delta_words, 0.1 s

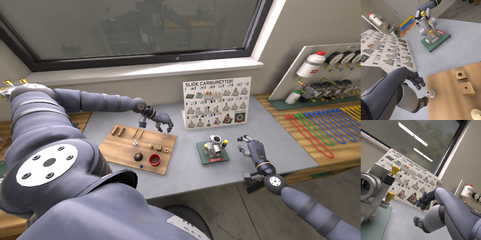R 317 559 331, -16 70 70, 5 -70 71, 23, tips 15 28 124, 24 66 125, 6 66 126, -10 40 66, -21 39 60. L -92 572 432, 0 100 0, -99 0 -15, 24, tips 15 -27 124, 24 -66 125, 6 -66 125, -10 -40 66, -22 -39 60. Base. Head 32 48. Camera 631, 0 74 67, 100 0 0

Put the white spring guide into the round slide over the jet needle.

R right 0t499500500i500501500m499500500r500500500l500500500 L left 1 down 1 tipaway 0 close 1t500500500i500500500m500500500r500500500l500500500 B500500500
